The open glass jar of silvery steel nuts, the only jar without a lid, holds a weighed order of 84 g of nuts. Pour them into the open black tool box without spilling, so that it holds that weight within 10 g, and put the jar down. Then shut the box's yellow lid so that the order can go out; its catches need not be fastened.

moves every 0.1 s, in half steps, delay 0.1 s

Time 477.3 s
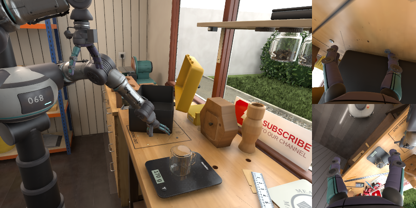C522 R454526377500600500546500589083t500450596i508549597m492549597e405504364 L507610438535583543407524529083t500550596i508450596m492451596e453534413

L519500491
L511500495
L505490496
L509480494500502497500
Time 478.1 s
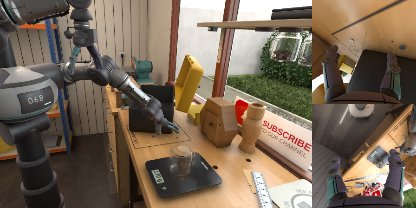C522 R454526377500600500546500589083t500450596i508549597m492549597e405504364 L517604435544580540411532532083t500550597i508450596m492451596e455535415

L575482492495514472500
L568486494497514473500
L547496496498510482500
L524506497499506492500
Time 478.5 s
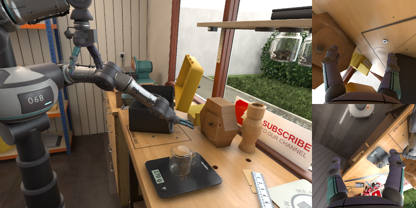C522 R454526377500600500546500589083t500450596i508549597m492549597e405504364 L533600433563571533423550540083t500550596i508450596m492451596e458542419

L508506499500502497500
hold
hold
L509514504
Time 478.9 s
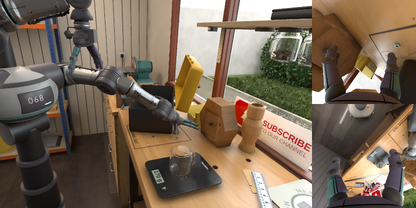C522 R454526377500600500546500589083t500450596i508549597m492549597e405504364 L537601433566568531426553541083t500550596i508450596m492451596e459545421

L517528507
L514526508
L507514505
L499506502
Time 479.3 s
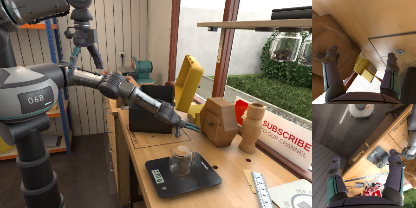C522 R454526377500600500546500589083t500450596i508549597m492549597e405504364 L539606434566568531426553541083t500550596i508450596m492451596e461552425

L492502497
L486502492t500501499
L480502491
L478502487t500504497
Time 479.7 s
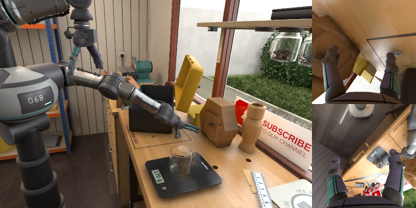C522 R454526377500600500546500589083t500450596i508549597m492549597e405504364 L538606433566568531426553542083t500547598i508450596m492451596e460551423

L475502487
L475502490t500505497
L478500489t500506497
L481500492t500506498
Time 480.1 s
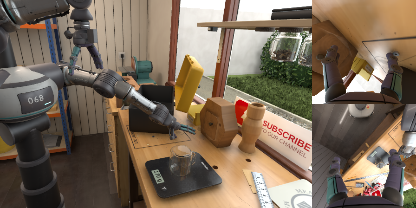C522 R454526377500600500546500589083t500450596i508549597m492549597e405504364 L534606431566568531426553542083t500547596i508450596m492451596e457547417

L487498494t500506498
L493490493498500499500
L496480488494500498500
L502474462483502496500t500499501
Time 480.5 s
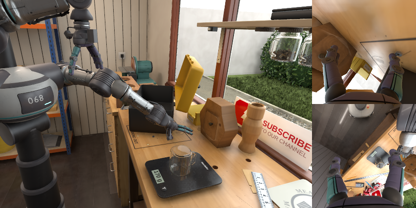C522 R454526377500600500546500589083t500450596i508549597m492549597e405504364 L530605429566568531426553542083t500553594i508450596m492451596e456545414

L506474436473504493500t500497502
L508478420467504491500
L509482415465504490500
L508488420467504491500
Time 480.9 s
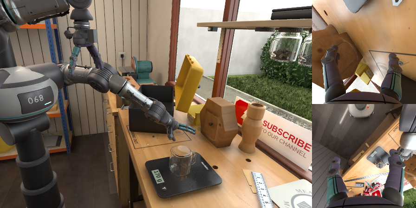C522 R454526377500600500546500589083t500450596i508549597m492549597e405504364 L532600417570569517430563532083t500551596i508450596m492451596e455541413

L507498431471504492500
L513514460482502494500
L519526487
L516524499
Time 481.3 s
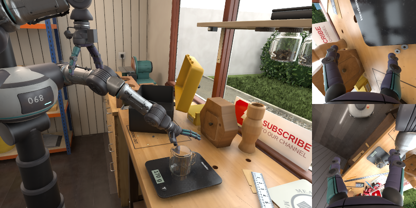C522 R454526377500600500546500589083t500450596i508549597m492549597e405504364 L534600402574567501434572520083t500551596i508450596m492451596e455545413

L509514501
L500506503
L493504503
L487502505
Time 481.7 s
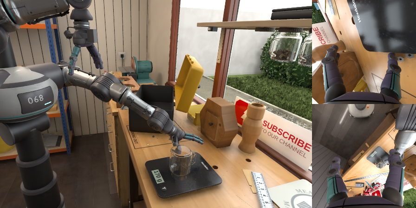C522 R454526377500600500546500589083t500450596i508549597m492549597e405504364 L536603402574567501434573520083t500550596i508450596m492451596e456550416

L479502505
L477502505
L477500505t500504498
L481500506t500505497
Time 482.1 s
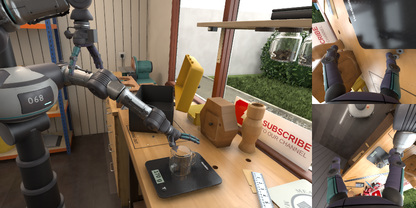C522 R454526377500600500546500589083t500450596i508549597m492549597e405504364 L532604403574567501434573520083t500547597i508450596m492451596e454546412

L488498504t500506497
L494490505
L498482503499504502500
L502482501493512507500t500500501
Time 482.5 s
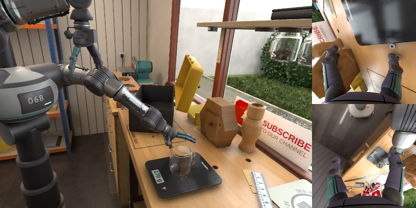C522 R454526377500600500546500589083t500450596i508549597m492549597e405504364 L530603404574567501434573520083t500551595i508450596m492451596e452543410

L504486498485520511500t500498501
L506490495482524514500
L509494491481526513500
L508496489481526513500
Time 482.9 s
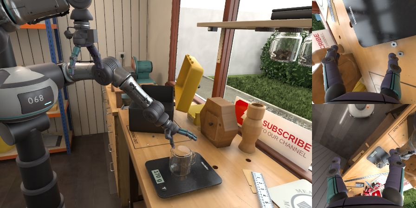C522 R454526377500600500546500589083t500450596i508549597m492549597e405504364 L530600403568572486431569522083t500551596i508450596m492451596e458536422

L509496491482524512500
L506496495486518510500
L504496498491512506500
hold
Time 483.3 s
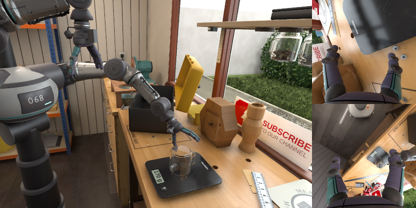C522 R454526377500600500546500589083t500450596i508549597m492549597e405504364 L532600401558574466430566525083t500550596i508450596m492451596e464539437

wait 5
L498500499
hold
hold
L507514493
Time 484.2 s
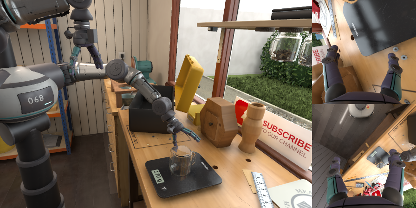C522 R454526377500600500546500589083t500450596i508549597m492549597e405504364 L532599401556574463430566526083t500550596i508450596m492451596e465541439

L514528488
L511526491
L505516496
L498506499
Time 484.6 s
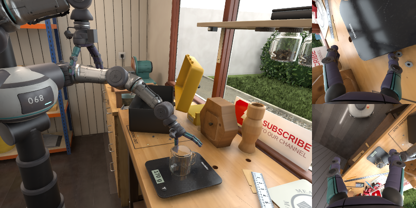C522 R454526377500600500546500589083t500450596i508549597m492549597e405504364 L534604399556574463430566526083t500550596i508450596m492451596e464548436

L493504500
L486502500
L478502499
L474502501t500503499
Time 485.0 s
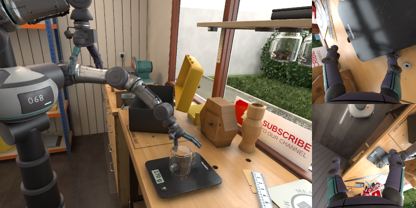C522 R454526377500600500546500589083t500450596i508549597m492549597e405504364 L533604399556574463430566526083t500548597i508450596m492451596e464547436

L474502501t500504499
L474502501499500502500
L473502503t500506498
L473502503t500507497
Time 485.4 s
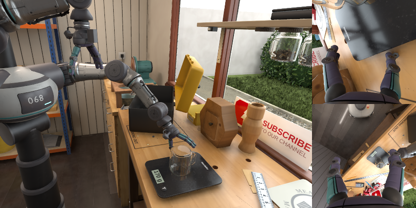C522 R454526377500600500546500589083t500450596i508549597m492549597e405504364 L528605399556574463430566526083t500546598i508450596m492451596e464540437

L474502501t500508496
L474502501t500508496
L474502501t500508496
L479502502t500508496
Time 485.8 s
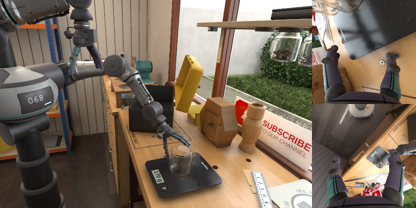C522 R454526377500600500546500589083t500450596i508549597m492549597e405504364 L522604400555574463429566526083t500548597i508450596m492451596e463535436

L486500502t500508496
L493490503
L495480504499496502500t500501499i500503501m500503501
L491478509499486509500t500492501i500506500m500506500
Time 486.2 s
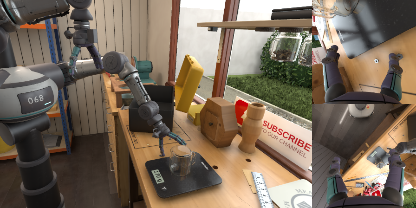C522 R454526377500600500546500589083t500450596i508549597m492549597e405504364 L519604400555575463429566526083t500552595i508450596m492451596e462532436

L487482511498476516500t500487501i500509499m500510498
L486488510496470519500t500486497i500510495m500511495
L486494510496470519500t500488493i500511492m500511492
L486498510498470520500t500490491i500511490m500510490
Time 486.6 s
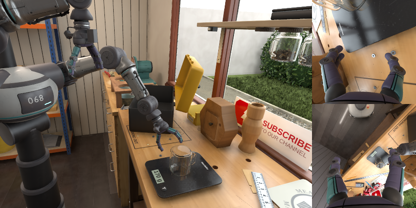C522 R454526377500600500546500589083t500450596i508549597m492549597e405504364 L517600402553579470420558513070t500542595i508460596m492461595e460526433

L486498510498470520500t500491491i500510491m500510492
L487498508498470520500t500491494i500510494m500510495
L486500510497470522500t500491497i500510498m500510498
L486502510495470521500t500491499i500511499m500510499
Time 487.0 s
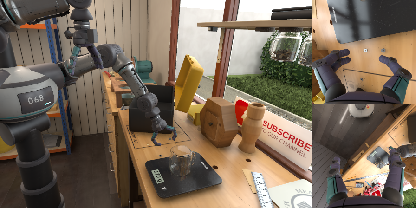C522 R454526377500600500546500589083t500450596i508549597m492549597e405504364 L514600404546587479411545493044t500529585i508474585m492474585e458524429

L487502511496468519500t500490500i500511500m500511500
L486500510498470520500t500491500i500505500m500505500
L486500510498470520500t500492500i500505500m500505500
L486500510498470520500t500498500i500501500m500501500
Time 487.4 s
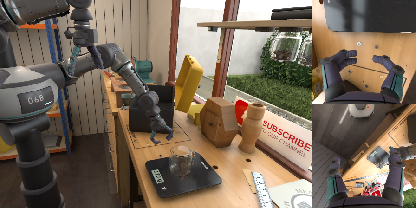C522 R454526377500600500546500589083t500450596i508549597m492549597e405504364 L511600406537592486409532473024t500520584i508484585m492484585e456524426

L487502511498470520500t500501498i500505498m500505498
L486502510495470521500t500503500i500501500m500501500
L487500508496470519500t500499500i500501500m500501500
L490500507498476516500t500498500i500501500m500501500
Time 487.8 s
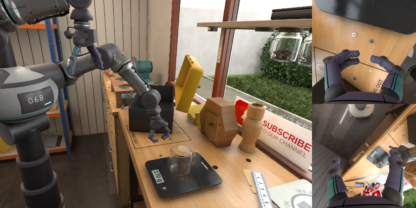C522 R454526377500600500546500589083t500450596i508549597m492549597e405504364 L508601409525596491414517452017t500516583i508488584m492488584e456524425

L494500505499484512500t500491496i500506497m500506497
Lt500497500i500500501m500500501
Lt500496499i500502499m500502499
Lt500502503i500497502m500497502
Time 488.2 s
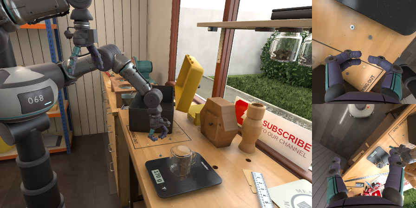C522 R454526377500600500546500589083t500450596i508549597m492549597e405504364 L506601410515598492421507439009t500511582i508491583m492491583e457525425

Lt500501502m500498501
hold
Lt500501500
L498502499
L502510494502496501500
L504520488502490504500
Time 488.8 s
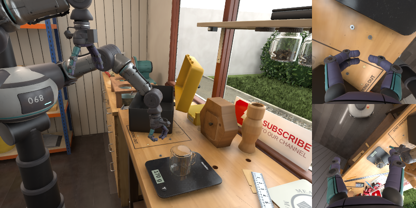C522 R454526377500600500546500589083t500450596i508549597m492549597e405504364 L506601410515598492421507439013t500512584i508488585m492489585e457525425

L508534479503484507500
L511544471503482507500
L509538474504484505500
L506526482502488504500
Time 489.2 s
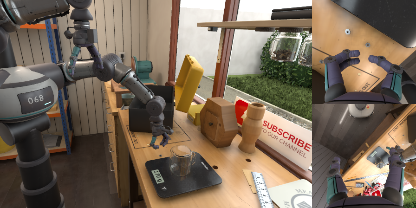C522 R454526377500600500546500589083t500450596i508549597m492549597e405504364 L508608405512599496428506431013t500513584i508488585m492489585e458535421

L503514490
hold
hold
hold
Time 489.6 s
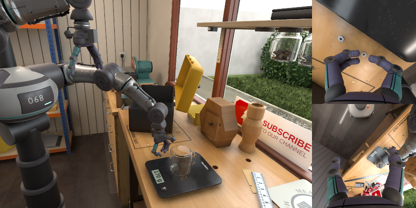C522 R454526377500600500546500589083t500450596i508549597m492549597e405504364 L509612403510599497431505427013t500513584i508488585m492489585e458542420

L499508502500502500500
L500518500
L498518499
L500512500
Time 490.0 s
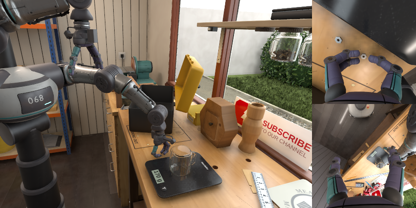C522 R454526377500600500546500589083t500450596i508549597m492549597e405504364 L509614403510599497431505428013t500513584i508488585m492489585e459543420

hold
hold
Lt500498501i500502500m500502500
Lt500495500i500505500m500505500
hold
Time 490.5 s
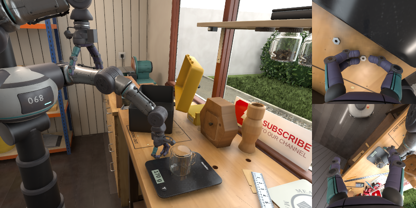C522 R454526377500600500546500589083t500450596i508549597m492549597e405504364 L508615403510599497431505428013t500512584i508488585m492489585e459545420

Lt500499500i500501500m500501500
Lt500499500i500501499m500501500
Li500501499
hold
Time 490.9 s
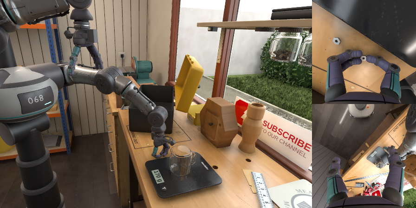C522 R454526377500600500546500589083t500450596i508549597m492549597e405504364 L509615403510599497431505428006t500509584i508492585m492492584e459545420

hold
Li500501500m500502500
L498498499t500499499
L498496499
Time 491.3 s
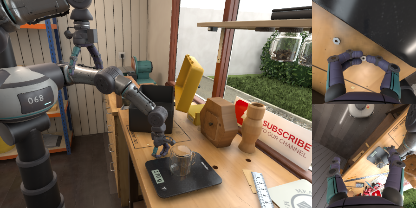C522 R454526377500600500546500589083t500450596i508549597m492549597e405504364 L509615403510599497431505428005t500509584i508493584m492492584e459545420

L500492500t500498499i500501500m500502499
L498482506
L494458533500500503500t500500501i500500501m500501500
L490434559t500499500i500501500m500502499
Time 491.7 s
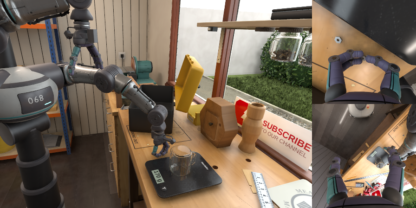C522 R454526377500600500546500589083t500450596i508549597m492549597e405504364 L508613403510599497431505428003t500508583i508494584m492493585e459542420

L487422574502500504500
L486420576501502506500t500499500i500499500m500501499
L486422576501502506500i500499501m500501500
L486424576502500504500
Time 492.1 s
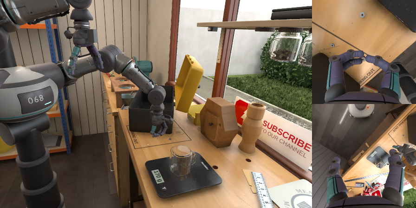C522 R454526377500600500546500589083t500450596i508549597m492549597e405504364 L506598418507600498430503428003t500508584i508494584m492493585e457524427

L485432583502500504500t500498500e482444556
L484444592501500506500m500502499
L484464599501500506500i500500499
L486484603504500505500
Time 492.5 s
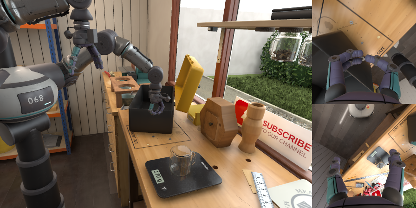C522 R454526377500600500546500589083t500450596i508549597m492549597e405504364 L503583436504600498430502429003t500507584i508493585m492493586e453512439

L488510597504500505500
L491520565m500503498
L496512527
hold
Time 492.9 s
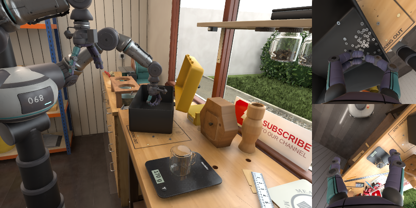C522 R454526377500600500546500589083t500450596i508549597m492549597e405504364 L500583455501600500430500429003t500507584i508493584m492493585e453511450

hold
Lt500503500i500498501m500498501
Lt500506500i500495501m500493501
Li500495500
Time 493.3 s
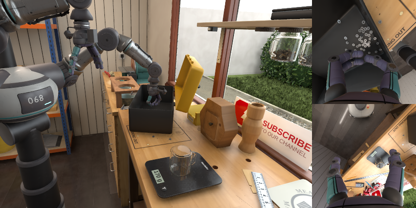C522 R454526377500600500546500589083t500450596i508549597m492549597e405504364 L500584456501600500430501429002t500507584i508493584m492495584e453511450

hold
hold
hold
hold
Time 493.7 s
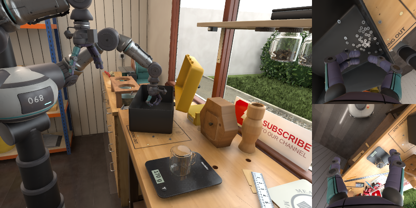C522 R454526377500600500546500589083t500450596i508549597m492549597e405504364 L500584456501600500430501429013t500512584i508488585m492488585e453511450

hold
L503486492498500496500t500497500i500502500m500502500
L509476480497500490500t500494500i500505500m500505500
L521478453496498485500m500505500
L532486427496498482500t500496500i500505500m500505500
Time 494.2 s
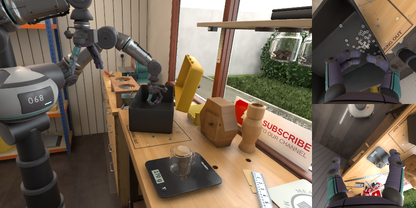C522 R454526377500600500546500589083t500450596i508549597m492549597e405504364 L502581452506600498430503428007t500509584i508491585m492491585e452509450

L540494413496498482500t500497500i500505500m500505500
L542498410494498484500t500497500i500505500m500505500
L542500410494498484500t500496500i500505500m500505500
L541500411496498482500t500500499i500501499m500501499
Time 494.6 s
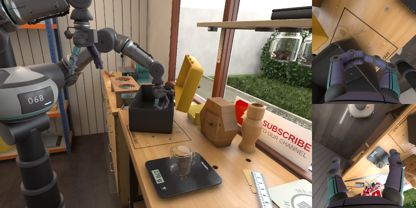C522 R454526377500600500546500589083t500450596i508549597m492549597e405504364 L509580436517598496432508427000t500505584i508496585m492496585e453511440

L541502411496498482500t500499499i500502499m500502499
L541506411496500482500t500498498m500502499
L536524418494500484500t500498499
L531544429496498485500
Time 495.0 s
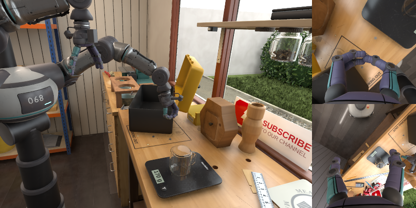C522 R454526377500600500546500589083t500450596i508549597m492549597e405504364 L520581414531595492434516426000t500504584i508498584m492498585e455519429

L522566455496498488500
L509586480497500493500
L503594495498500496500
L500590500500500497500
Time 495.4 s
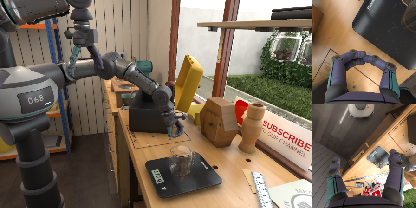C522 R454526377500600500546500589083t500450596i508549597m492549597e405504364 L524597406538592490436518425000t500504584i508498584m492498585e458532424

L499570502500500497500
L499548502
L500534500
L500528500
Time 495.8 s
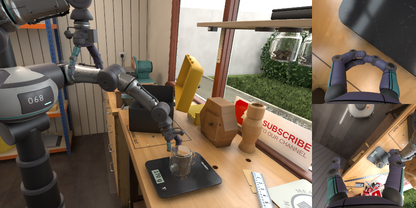C522 R454526377500600500546500589083t500450596i508549597m492549597e405504364 L524611406539591490437519425000t500504584i508498584m492498585e460543423

L500520500
L497512500
L493506503500500503500
L487502501503500507500
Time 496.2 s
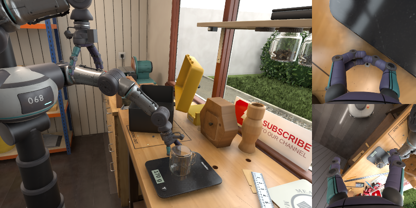C522 R454526377500600500546500589083t500450596i508549597m492549597e405504364 L524615406539591490437519425000t500504584i508498584m492498584e461548424

L477502501504500512500
L470502501504500515500
L464500502504500518500
L463500501505500521500
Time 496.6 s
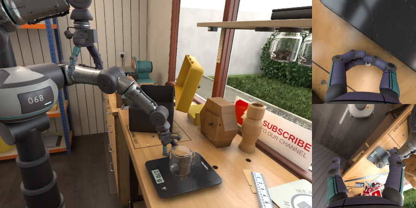C522 R454526377500600500546500589083t500450596i508549597m492549597e405504364 L518615406531595492435515425000t500504584i508498584m492498584e460545423

L464500502505500521500
L464502502504500518500
L464500502504500518500
L466500500506500519500
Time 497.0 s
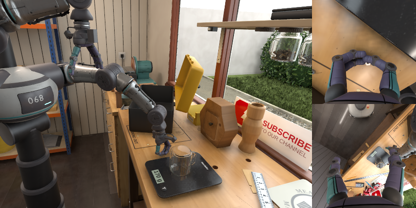C522 R454526377500600500546500589083t500450596i508549597m492549597e405504364 L510615406516599496433508426000t500504584i508498584m492498584e459542422

L466500500504500518500
L467500501504500518500
L474500501502500514500
L484500501501500508500
